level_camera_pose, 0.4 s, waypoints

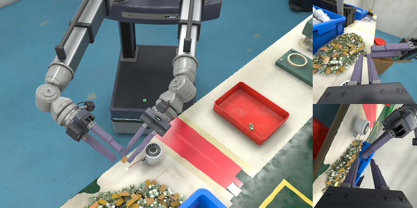R -108 697 394, 79 31 -54, 43 -89 12, 34. L -75 712 393, -63 37 -68, -77 -34 53, 12. Camera 803, 0 78 63, 100 0 0
R473674348579531446543411512034 L481678348437537432423466553012

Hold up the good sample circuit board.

R477677345578534448546412511034 L481678348437536431423466553010
